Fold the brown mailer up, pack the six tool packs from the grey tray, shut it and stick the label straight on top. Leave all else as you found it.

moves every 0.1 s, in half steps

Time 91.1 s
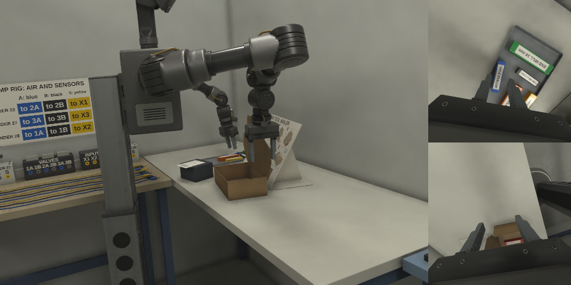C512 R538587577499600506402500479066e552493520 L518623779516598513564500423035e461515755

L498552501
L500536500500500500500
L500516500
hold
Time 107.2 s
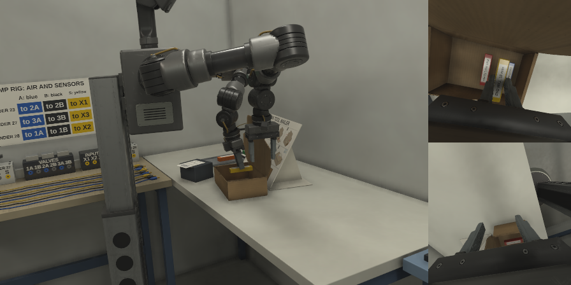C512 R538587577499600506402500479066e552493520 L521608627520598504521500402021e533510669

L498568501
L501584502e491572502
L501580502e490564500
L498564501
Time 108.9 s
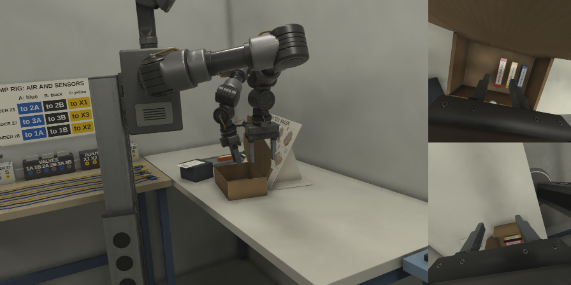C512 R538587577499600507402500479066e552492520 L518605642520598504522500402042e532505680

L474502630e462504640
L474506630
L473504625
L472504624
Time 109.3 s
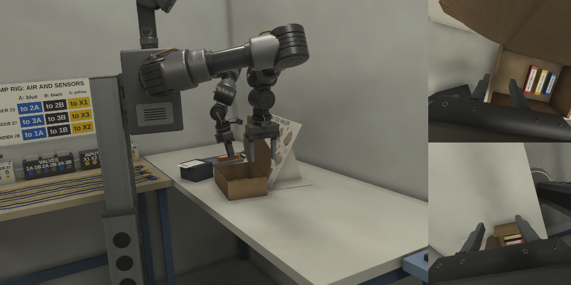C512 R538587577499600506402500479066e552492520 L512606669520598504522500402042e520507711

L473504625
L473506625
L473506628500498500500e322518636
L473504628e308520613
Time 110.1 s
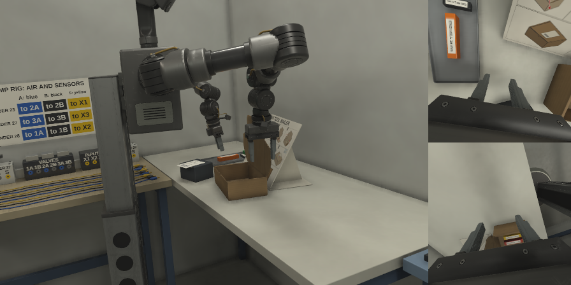C512 R538587577499600506402500479066e552492520 L501608722520598505523500403042e453511757

L481504625500498500500
L503506624500486500500
L528506619502476499500
L550510609502478499500
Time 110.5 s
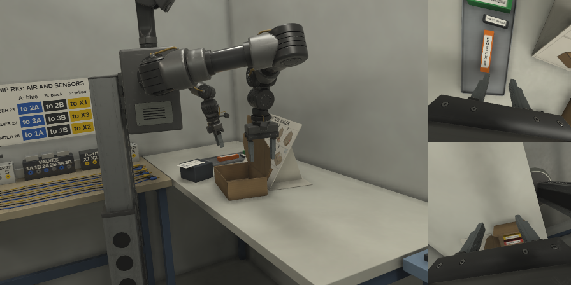C512 R537587578499600506402500479066e552492520 L502610745520598506531500405042e438510758

L559516597500486500500
L546530568500492500500
L527542540e544506497
L510532515
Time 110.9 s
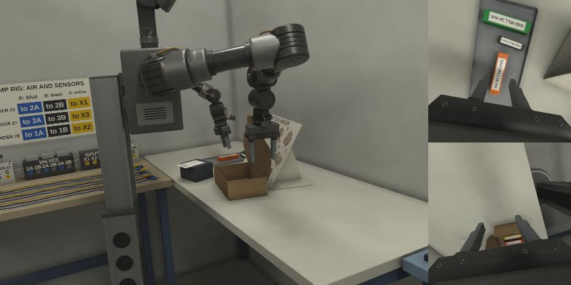C512 R538587578499600506402500479066e552492520 L511617761519598507538499408042e447511757

L503510503
hold
L500498497
hold
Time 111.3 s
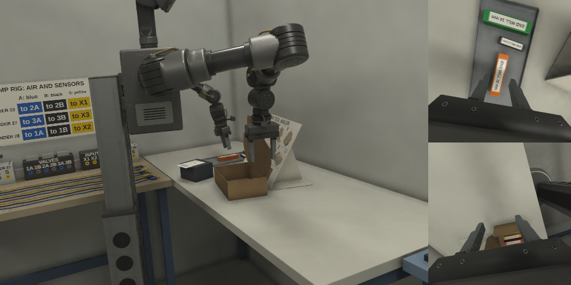C512 R538587577499600506402500479066e552492520 L511617761519598507538500408042e448512757

hold
L502530499
L500556497
L499562498
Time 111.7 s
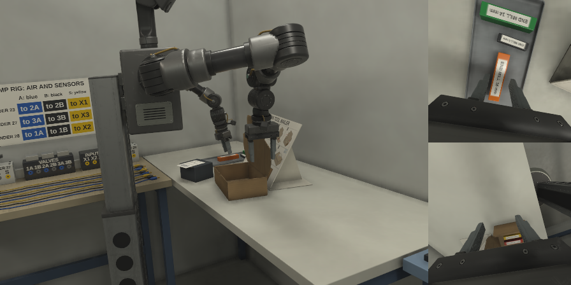C512 R538587577499600506402500479066e552492520 L511623760519598507538500408042e452514757

L498548501
L500526500
hold
hold
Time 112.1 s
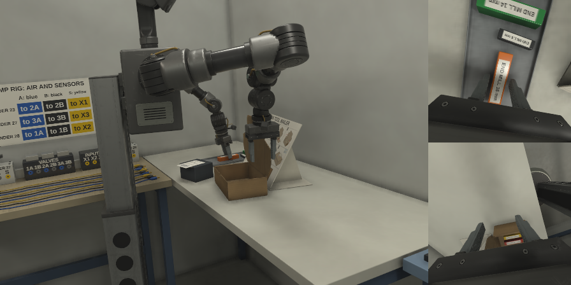C512 R538587578499600506402500479066e552492520 L511629760519598507538500408042e455516756

L499498498502500499460
L500500500500500500460
L500500500500500500460
L500500500500500500472
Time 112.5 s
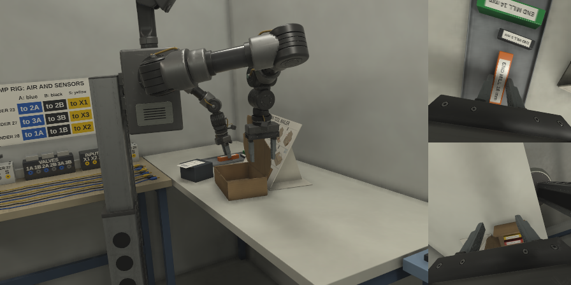C512 R538587578499600506402500479066e552492520 L511629760519598508538500408028e454516756

hold
hold
L500464500
L497428497
L484406480
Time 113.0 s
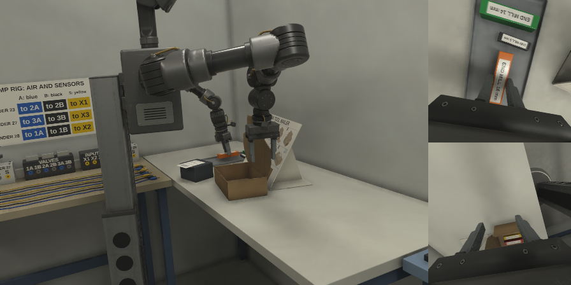C512 R538587578499600506402500479066e552492520 L511623760519598508538500408028e451514757

L464406457500504500500
L458422426500518500500
L462444400500532500500
L482472383500526500500
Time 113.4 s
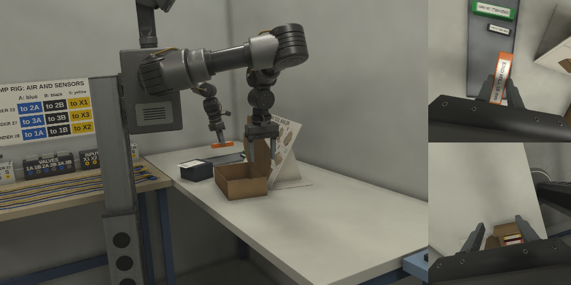C512 R538587577499600506402500479066e552492520 L504608749520598507531500405028e438510758

L504490375e554494500
L516500371e592496492
L521500371
L517504370498502501500
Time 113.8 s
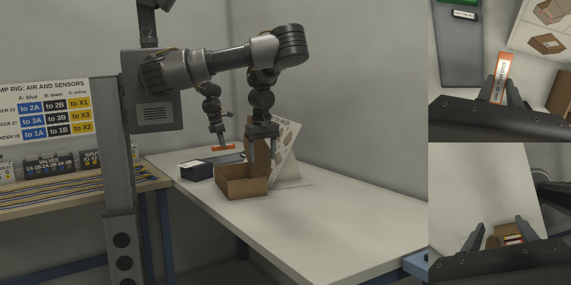C512 R538587578499600506402500479066e552492520 L506606721521598505523500403028e454509757

L516502371
L514500369e659508442
L516500371e669506419
L517502372e670506394
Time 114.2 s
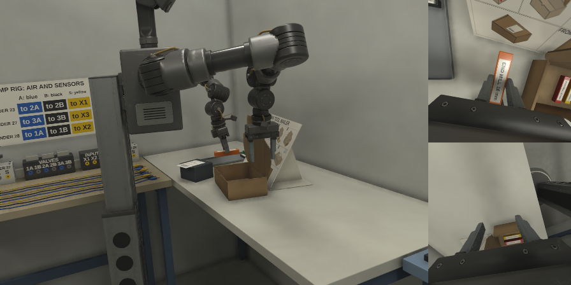C512 R538587578499600506402500479066e552492520 L509607694521598505522500402028e486512745

L517502372e663506374
L517502375e646504357
L514500385
L511500400500502500500e588498368
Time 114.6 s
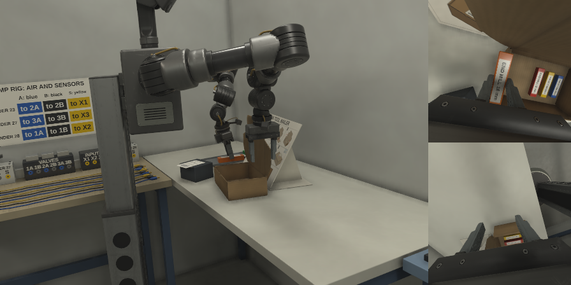C512 R538588577499600506402500479066e552492520 L513608669520598505522500402028e516513717

L507500424e565480393
L504500461e533478436
hold
hold
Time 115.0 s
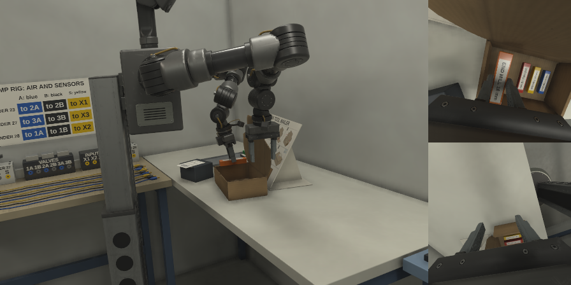C512 R538587577499600506402500479066e552492520 L514608658520598505521500402028e525510702

hold
hold
hold
L500532497
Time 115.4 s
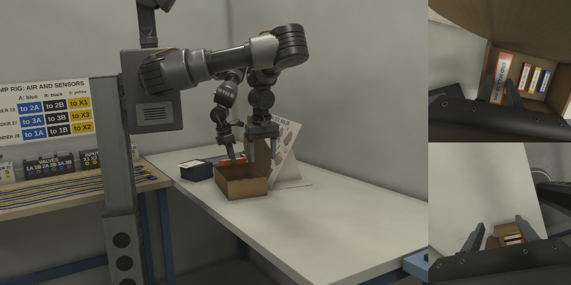C512 R538587578499600506402500479066e552492520 L514608659520598504521500402028e525510702

L500566500
L500584503
L498580504
L497564503
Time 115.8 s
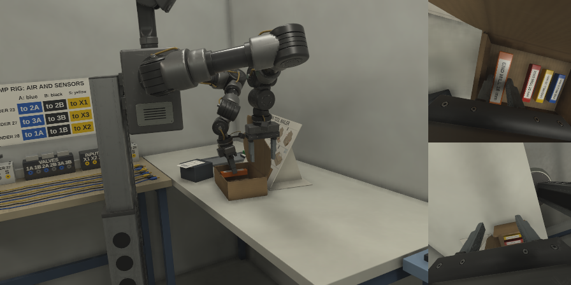C512 R538587578499600506402500479066e552492520 L514623658520598504521500402028e522525705

L497546500500498500510
L499522498500500500507
L499506498
L500500500
